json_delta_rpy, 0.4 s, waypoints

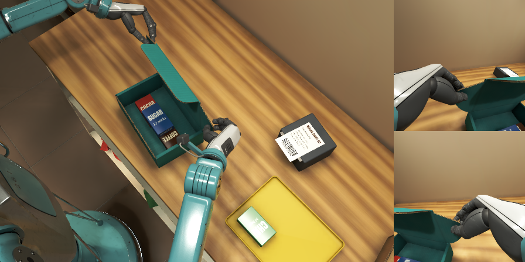R 544 -172 963, 24 70 -67, 95 -32 0, 6, tips 15 35 124, 21 59 125, 4 53 126. L 614 147 963, -8 -74 -67, -99 11 0, 1, tips 15 -38 125, 21 -54 126, 4 -55 126. Base. Camera 217 -461 1858, 29 31 -90, 71 -71 -2

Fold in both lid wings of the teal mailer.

{"right": {"position": {"x": -3.3, "y": 1.7, "z": 0.0}, "rotation": {"roll": 0.0, "pitch": 0.0, "yaw": -10.2}, "grip": 0.02, "thumb": {"thumb_x": 0.1, "thumb_y": -0.1, "thumb_z": 0.2}, "index": {"index_x": 0.0, "index_y": -7.4, "index_z": 0.1}, "middle": {"middle_x": 0.0, "middle_y": -1.0, "middle_z": 0.0}}, "left": {"position": {"x": -3.4, "y": 1.3, "z": -1.0}, "rotation": {"roll": 0.2, "pitch": 0.3, "yaw": 10.3}, "grip": 0.00, "thumb": {"thumb_x": 4.0, "thumb_y": -31.7, "thumb_z": -15.9}, "index": {"index_x": -2.1, "index_y": 19.3, "index_z": -10.1}, "middle": {"middle_x": 1.2, "middle_y": 11.0, "middle_z": -6.0}}}
